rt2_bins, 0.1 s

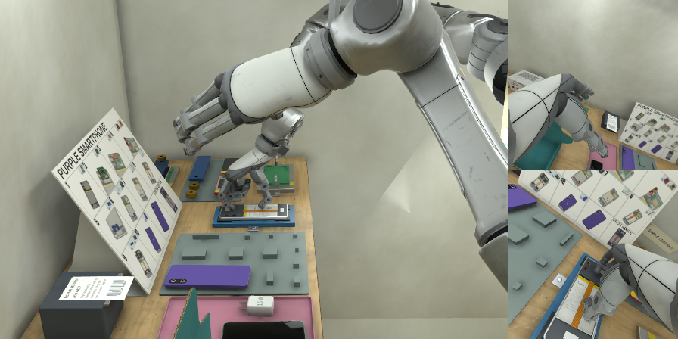R 611 -363 31, -6 5 -100, 100 -5 -6, 36, tips 13 15 127, 16 86 126, 7 47 80, -11 44 71. L 610 265 443, 33 -71 -62, -89 -45 5, 104, tips 9 10 133, 25 -112 135, 7 -113 135, -11 -113 131. Base. Camera 580 985 653, 1 -93 -36, -100 1 -4

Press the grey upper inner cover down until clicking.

0 128 128 125 128 128 128 165 128 128 128 128 128 128 128 128 128 128 128 128 128 128 128 128 128 128 0 128 128 128 128 128 128 128 128 128 128 128 128 128 128 128
